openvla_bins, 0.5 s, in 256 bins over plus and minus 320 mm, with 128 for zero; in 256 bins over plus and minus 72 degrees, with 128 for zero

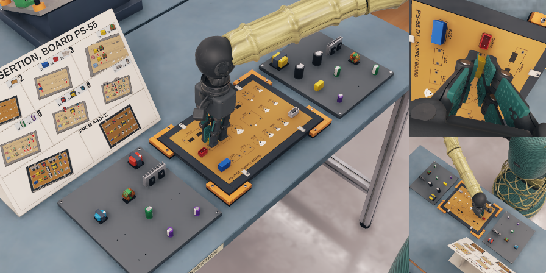R 23 -5 1443, 0 69 73, -70 -52 49, 11. Camera 1102, 0 -69 -72

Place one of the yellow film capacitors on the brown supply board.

128 128 129 128 128 128 1
